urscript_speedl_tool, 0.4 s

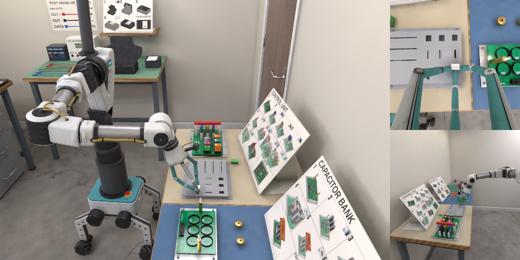R -15 763 861, 38 92 -3, -52 19 -83, 9, tips 0 -15 199, 15 9 199, 0 0 198. Base. Camera 799, -1 51 86, 100 2 0

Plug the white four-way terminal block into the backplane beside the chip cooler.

speedl(in_tool([-0.004, 0.004, 0.006, 0.00, 0.00, 0.00]), a=5)
rq_move(255)
set_thumb([0.000, 0.000, 0.000])
set_index([0.000, 0.000, 0.000])
set_middle([0.000, 0.000, 0.000])
set_base([0.000, 0.000, 0.000])
